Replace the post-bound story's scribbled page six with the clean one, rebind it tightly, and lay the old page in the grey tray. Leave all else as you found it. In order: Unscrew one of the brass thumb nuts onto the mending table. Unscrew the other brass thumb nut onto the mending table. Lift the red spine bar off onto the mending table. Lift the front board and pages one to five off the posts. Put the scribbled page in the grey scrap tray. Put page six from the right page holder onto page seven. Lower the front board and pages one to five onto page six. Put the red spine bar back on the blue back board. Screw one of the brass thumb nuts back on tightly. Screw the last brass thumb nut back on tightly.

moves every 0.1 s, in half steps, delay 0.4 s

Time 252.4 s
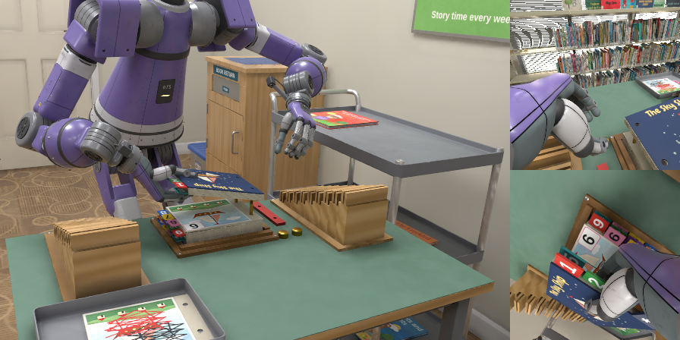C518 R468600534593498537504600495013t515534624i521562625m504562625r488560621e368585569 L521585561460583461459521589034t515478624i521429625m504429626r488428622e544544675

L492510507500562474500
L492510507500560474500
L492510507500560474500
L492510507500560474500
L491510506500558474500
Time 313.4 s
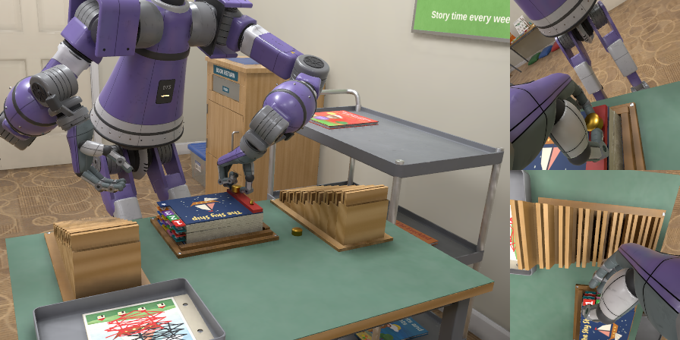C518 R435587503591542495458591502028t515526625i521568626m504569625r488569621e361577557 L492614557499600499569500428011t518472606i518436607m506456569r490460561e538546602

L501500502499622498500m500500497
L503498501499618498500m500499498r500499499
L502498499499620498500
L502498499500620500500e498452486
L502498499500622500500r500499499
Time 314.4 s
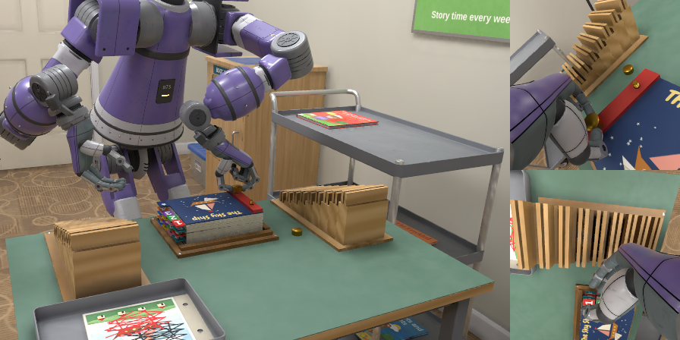C518 R435587503591542495458591502028t515526625i521568626m504569625r488569621e361577558 L493614558500600499401500489011t517471607i518436608m506455563r490458556e524530582

hold
L500500500498504501500
hold
hold
L499498498501496502500t499496498i501506498
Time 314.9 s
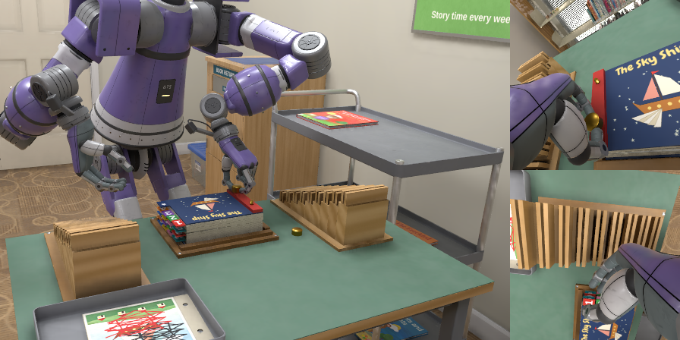C518 R435587503591542495458591502028t515526625i521568626m504569625r488569621e361577557 L493614558501600500427500569011t518471607i518436608m506455563r490457556e538531595

Lt500499499i501502499
L500500500500496500500t500501500i500499500
L500500500500488500500
L500500500500448500500t500502500i500498500
L500500500500404500500t500503500i500498500
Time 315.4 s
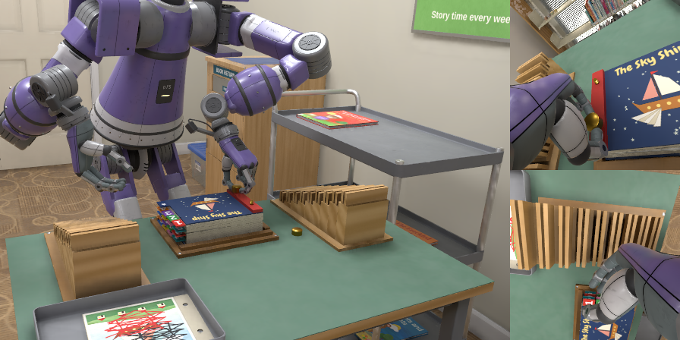C518 R435587503591542495458591502028t515526625i521568626m504569625r488569621e361577557 L493614558500600500427500568011t518471607i518436608m506455563r490457556e538531596

L498502501500384500500t500504500i499496500e451554468
L496502501502380499500t499504500e448508452
L496500501502380499500t499502500m500501504r500501504e452474446
L497496499499380498500t500500499m500502507r500502506e465474462
L499498498500378500500m500502508r500502508e481486480
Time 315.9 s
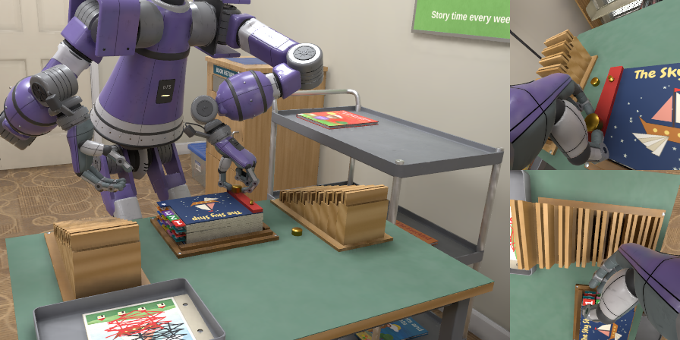C518 R435587503591542495458591502028t515526625i521568626m504569625r488569621e361577557 L493614558499600499404500527015t518475607i518433608m506455563r490457556e534539594

L497500499500382500500t500499500m500500506e495502498
L499500498500380500500m500499504r500500504
L499500498500380500500r500500502
L500500500500382500500m500500502
L500500500498380501500
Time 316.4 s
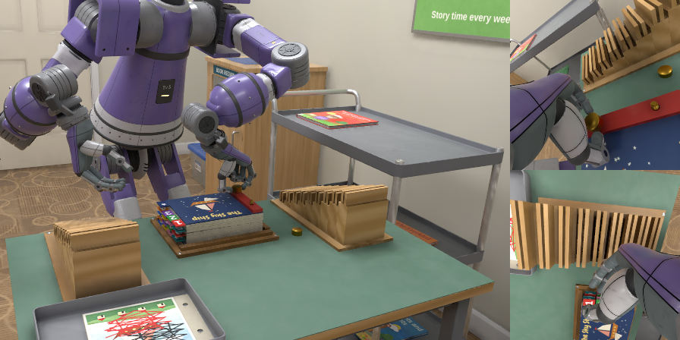C518 R435587503591542495458591502028t515526625i521568626m504569625r488569621e361577557 L492614558500600499433500426018t517477606i517430608m506457571r490459563e524537584

L501502497498382501500r500500501
L501502497498382501500
L502500499500380500500
L502500499499384503500
L502500499498384501500
